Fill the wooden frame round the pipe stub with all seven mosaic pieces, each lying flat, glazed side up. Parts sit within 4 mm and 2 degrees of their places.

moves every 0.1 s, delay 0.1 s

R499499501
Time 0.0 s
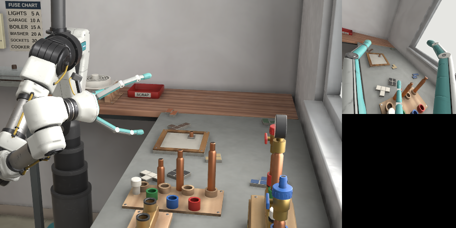C518 R475596575570507571570513430175t500404700i583548700m417548700e375647573

B502503505
B507512518
B513525535
B518537551
B522545562
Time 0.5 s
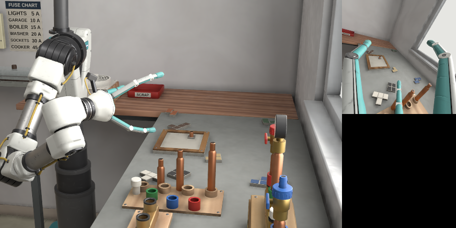C518 R490597588563506577576513437175t500404700i583548700m417548700e391647579

R501496508 B524548568
B523547568
B521542562
B517533550
B512522535
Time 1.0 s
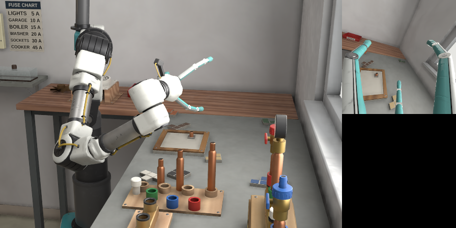C518 R522596633545507589588513454175t500404700i583548700m417548700e424647598

B506510518
hold
hold
hold
hold
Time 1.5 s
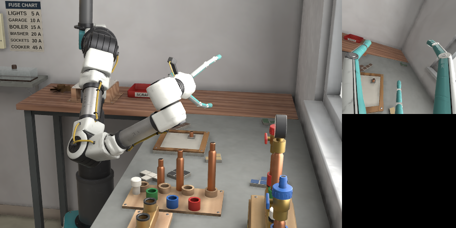C518 R527596639541507591590513458175t500404700i583548700m417548700e434647605

hold
hold
hold
hold
hold
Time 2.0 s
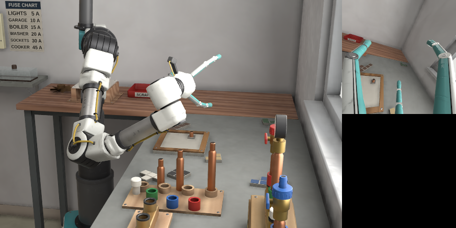C518 R527596641541507591590513458175t500404700i583548700m417548700e433647605

hold
R504510506496500503500t500504500i496498500m504498500
R509523512492500507500t500510500i491495500m509495500
R517537519488501512500t500512500i490494500m510494500
R523545525485502515500t500511500i491495500m509495500
R529548530484502516500t500511500i491495500m509495500
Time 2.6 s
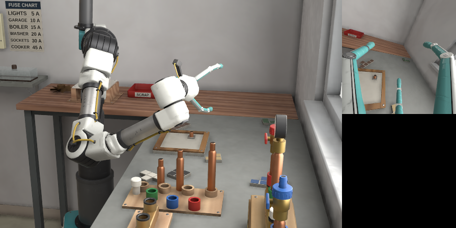C518 R530604644540518590589517457155t500416700i573542700m427542700e433645604

R533548534483503516500t500511500i491495500m509495500
R537545537482503516500t500511500i491494500m509495500
R540540540482504516500t500511500i491494500m509494500
R543534544482504516500t500511500i490495500m510494500
R544529546482505515500t500511500i490495500m510494500e551448470
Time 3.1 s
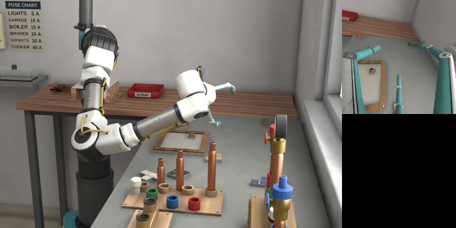C518 R546626659535549580582525448116t500437700i556532700m444532700e443633594

R541522543484505513500t500511500i490495500m510495500
R537515538486504511500t500511500i490494500m510494500
R533511534488504510500t500501500i498499500m502499500
R531507530489504509500t500501500i500499500m501500500
R529505528490505508500t500503500i496498500m504498500e552483511
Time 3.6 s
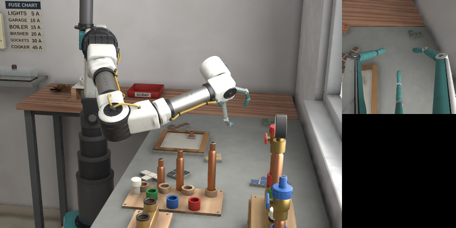C518 R560635673529568567575527440093t500448700i546527700m454526700e461615586

R528504527490504507500i494497499m506497499e552502522
R528503528490504507500t500501500i499499500m501499500
R532504534488504508500t500502500i499499500m501499500
R537503539486505509500t500501500
R543503545484506510500
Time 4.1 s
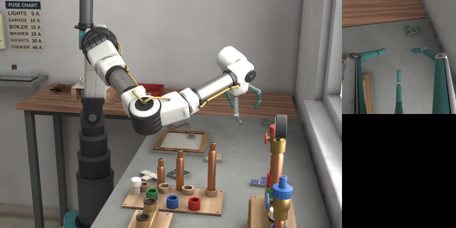C518 R571638683524580555568526432084t500452700i542524700m458524700e483613595

R548503550483507511500
R551504553482507512500
R552506555481507512500
R552509555480508511500
R551512554479508510500
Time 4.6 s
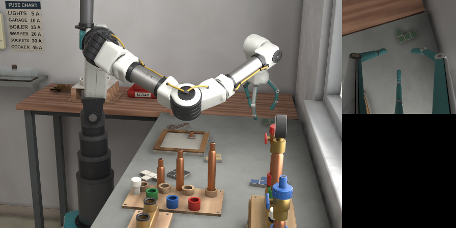C518 R590642702513593533558520421082t500452700i541524700m459524700e514611623

R546514549479508510500
R539516542479508509500
R527516530482507508500
R514515517486506505500
R505512507
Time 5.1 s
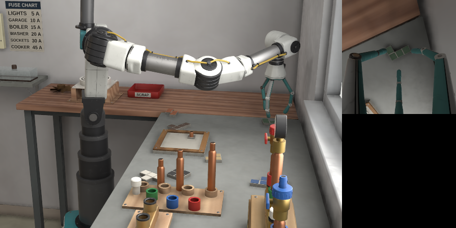C518 R606649717501600505548504412082t500452700i541524700m459524700e532595661

R500509501
hold
R499502500499500500500
hold
hold
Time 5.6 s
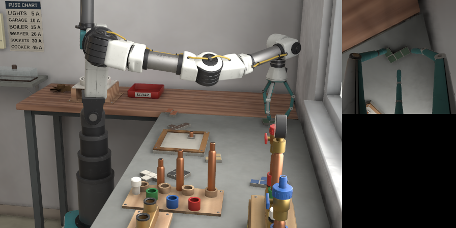C518 R607652717500600500546500411082t500452700i541524700m459524700e533593668

hold
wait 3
R497498502
R496497502
hold
hold
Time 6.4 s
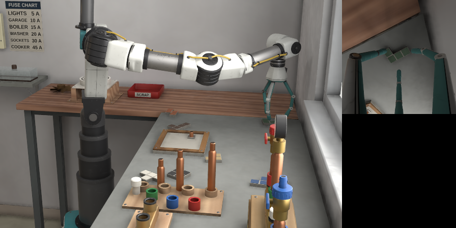C518 R607652718500600500546500411082t500452700i541524700m459524700e533593668

hold
hold
Rt500494500i505503500m506496500
hold
Rm506497500
Rm506497500
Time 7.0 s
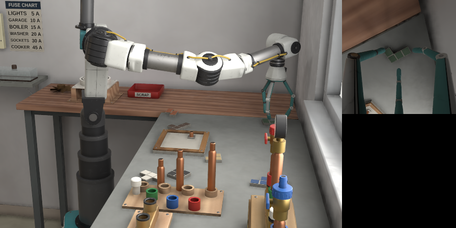C518 R606652718500600500546500411085t500447700i546526700m464520700e533593668

hold
hold
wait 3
R499504503
R500510504
R499518504
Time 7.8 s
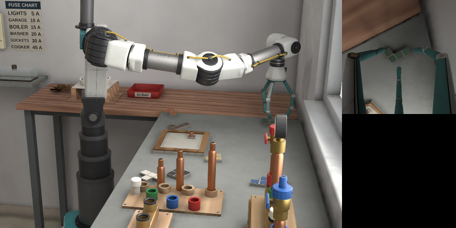C518 R606652718500600500546500411082t500446700i546527699m469518700e533593668

R499522503
R499521501
R499516501
R499510501
R498504501
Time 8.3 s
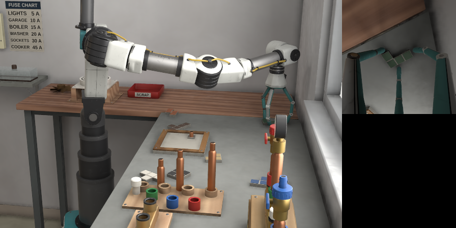C518 R607660719500600500546500411082t500446700i546527699m469518699e532596669

hold
Ri501500500
Rt500499499
hold
R499500500
R499497500i501500501
R499495500
Rt500501501i500501500
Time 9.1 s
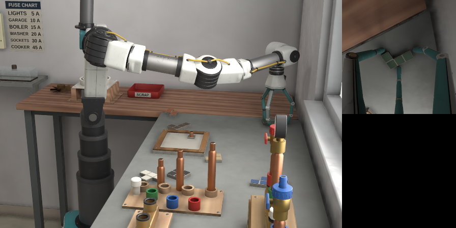C518 R607660719500600500546500411083t500446699i546527699m469518699e532596669

hold
Ri499500499
hold
R498498501
Rt500509499i494496500m504497500
hold
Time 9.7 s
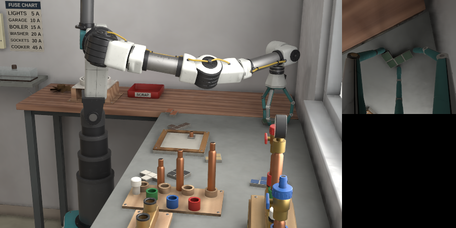C518 R607660719500600500546500411081t500447700i546527699m469518699e532596669

Rt500507500i495496500m504497500
Rt500504500i497498500m505498500
Rt500504501i496497501
Rt500505501i495497501
Rm504497500
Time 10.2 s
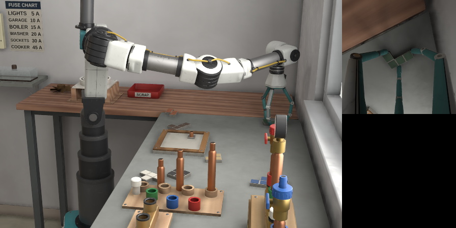C518 R607659719500600500546500411068t500456700i541523700m474516700e532596669

Rt500506500i493497500
Rt500506499m505496499
Rt500504499i494497499m506494498
hold
hold
hold
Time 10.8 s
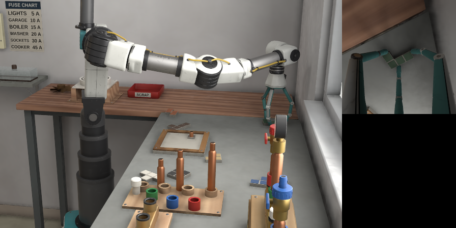C518 R607659719500600500546500411067t500456700i540523700m474515700e532596669

R499494501e499501503
R499487501
R499478501
R498472501
R498476501
hold
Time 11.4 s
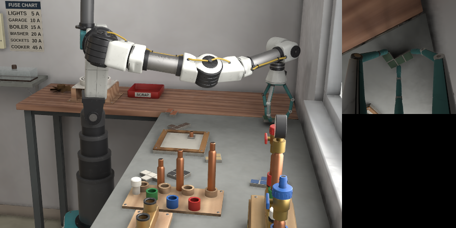C518 R607655719500600500546500411067t500456700i540523700m474514700e532595669

hold
hold
hold
R488497496500508500500
R478496491500516500500
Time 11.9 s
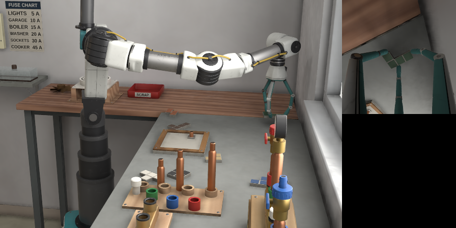C518 R607651719500600500546500411067t500456700i540523700m474514700e533593670

R466495483500528500500
R458493478500537500500e489519452
R453493477500546500500e488508445
R450493476500551500500e487495441
R449494476500553501500e486485441
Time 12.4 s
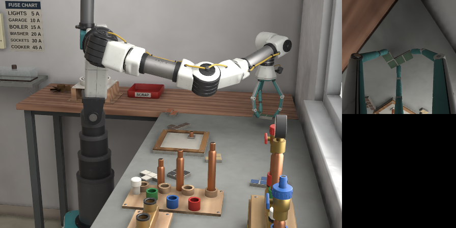C518 R591649711501600500497500400067t500456700i539523700m474514700e529599650

R449494476501554501500e485481444
R449494477501555501500e483484449
R450494477501555501500e481493454
R450494477500556501500e480492457
R450494476500555502500e479493459
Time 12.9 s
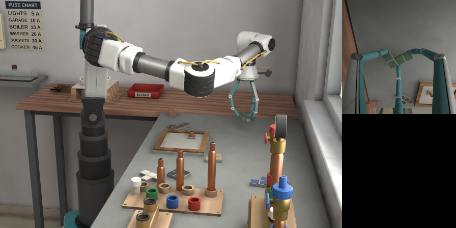C518 R574648702502600500436501424067t500456700i539523700m474514700e524594632

R450494476500555501500e477494460
R450494476501555501500
R450495477500555501500
R451495477500555501500
R450496477500555501500
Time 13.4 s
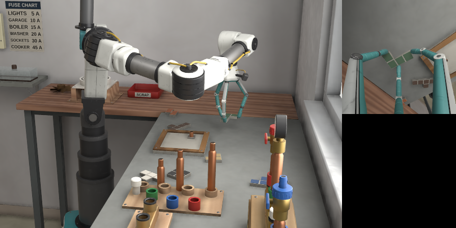C518 R555646692501600500401501488067t500456700i539523700m474514700e515592616

R451496477500555501500
R450496476500555501500
R450497476500555501500
R450498476500553501500
R451501477500549501500
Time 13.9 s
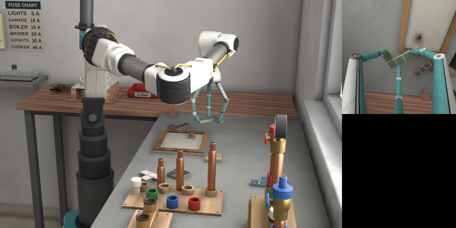C518 R536645682501600500419501559067t500456700i539523700m474514700e504592603

R458504481500542501500
R466508485500535501500
R479509491500525501500
R489508496500516500500
R496505499
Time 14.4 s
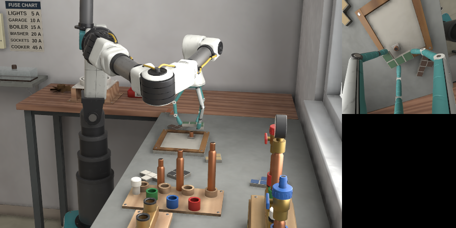C518 R522648675500600500461500592067t500456700i539523700m474514700e491590593

R498503501
hold
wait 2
R499499500
R498499498501500500500
R498502498
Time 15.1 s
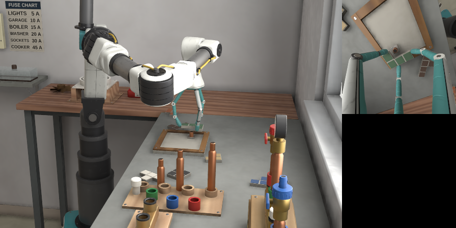C518 R521649674500600500463500593067t500456700i539523700m474514700e491590593

R498504499
R499506500
R499507501
R499506501
hold
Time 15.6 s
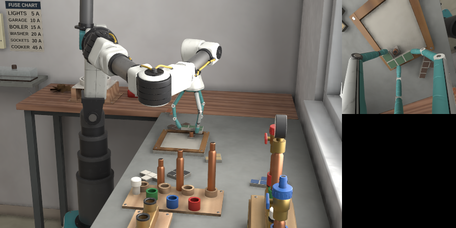C518 R521651674500600501463499593067t500456700i539523700m474514700e489590592

R499501501
hold
hold
R499500501
R500501501
R500503501
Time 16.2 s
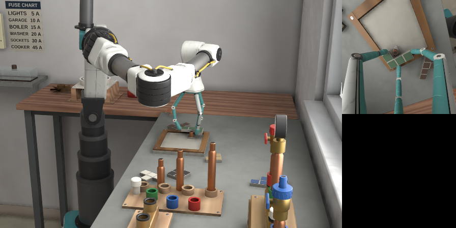C518 R521652674500600501463499593067t500456700i539523700m474514700e489591592

R500503501
R499505501
R498506501
R498506501
hold
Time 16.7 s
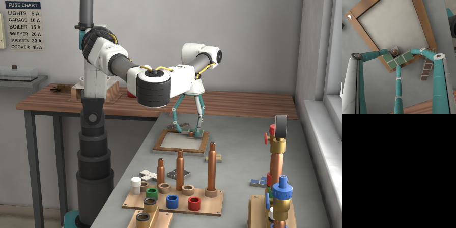C518 R521655674500600501463499593067t500456700i539523700m474514700e489591592

R499501501
hold
hold
R499499501
hold
R499499501
hold
R500499501
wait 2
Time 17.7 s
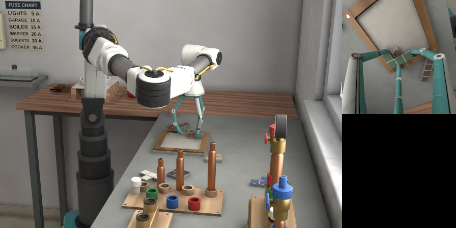C518 R522656674500600501463499593067t500456700i539523700m474514700e489592591

hold
Rt500493500i505503500m495503500
Rt500491500i507504500
Rt500491500i508504500m494503500
Rt500498500i502501500m495503500
Rt500502500i499499500m498502500
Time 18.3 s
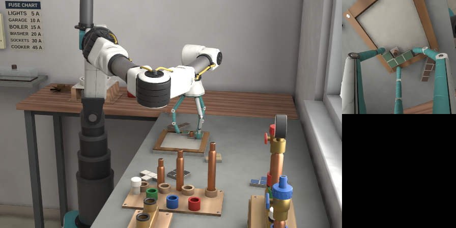C518 R522656674500600501463499593083t500447700i547527700m467518700e489592592

Rt500504500
hold
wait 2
R498491501
R498484499
R496479488500502500500
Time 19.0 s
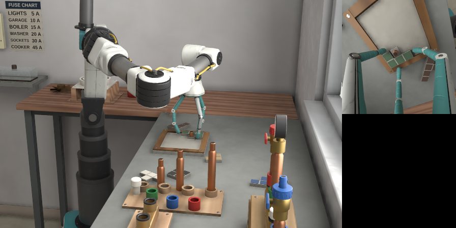C518 R522655674500600501463499593080t500450700i545526700m467519700e489592592

R494480473500505500500
R491483455500508500500
R489487441500510500500
R488491432499512500500
R487493428499512500500
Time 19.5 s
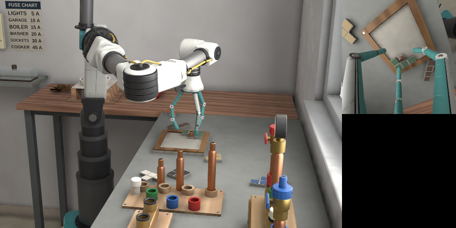C518 R520649662500600501470499595080t500450700i545526700m467519700e477584584

R487494427499512500500e419457481
R486496427499512500500
R486497428500512500500
R486499427500512500500
R487500427500512500500
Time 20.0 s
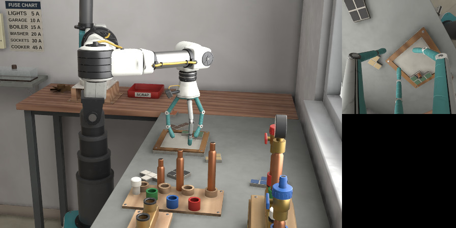C518 R515647630500600501487499599080t500450700i545526700m467519700e441565576

R487501427499512500500
R487503427499512500500e458483506
R487505429499512500500e465488506
R488509438499512500500e475494505
R490513451499512500500
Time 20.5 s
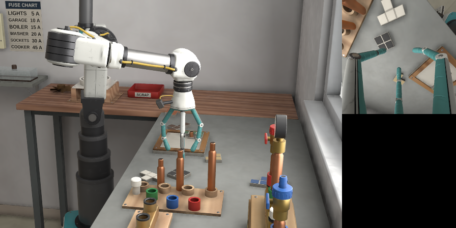C518 R511648604500600501502499600080t500450700i545526700m467519700e427558578

R493515470499509500500
R497515485499507500500
R498511495
R499507500
hold
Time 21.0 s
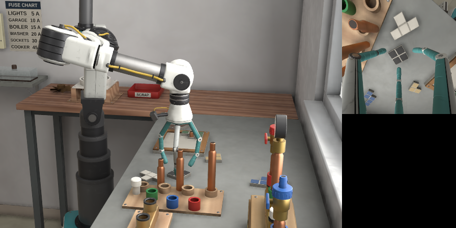C518 R509654591500600500514500599080t500450700i545526700m467519700e423557579

hold
hold
hold
Rt500505500i492496500m495503500
hold
Ri493496499m496503499
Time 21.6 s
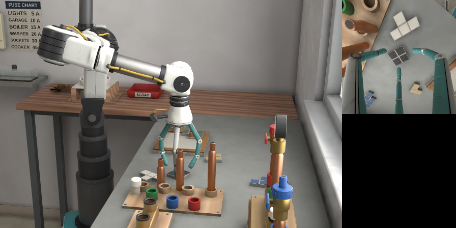C518 R509655591500600500515500599076t500454700i539523700m463521700e423557579

Ri496497499
Ri497498500
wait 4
R500501500
R501504499
R501508499
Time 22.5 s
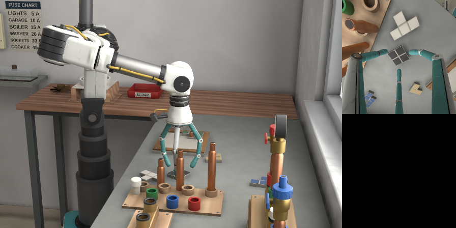C518 R509655591500600500515500599073t500455700i535520700m462523699e424557579

R500510500
R500509501
R499507501
hold
hold
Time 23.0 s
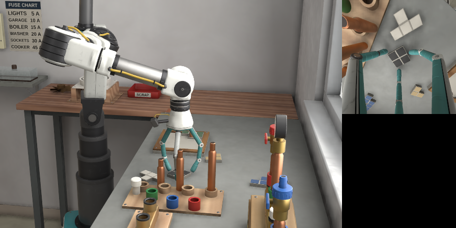C518 R509659590500600500515500599073t500455700i535520700m462523699e425558579

hold
hold
Rt500508499i494497500m505497500
hold
Rt500507500i494497500m505497500
Ri497498500m504497500
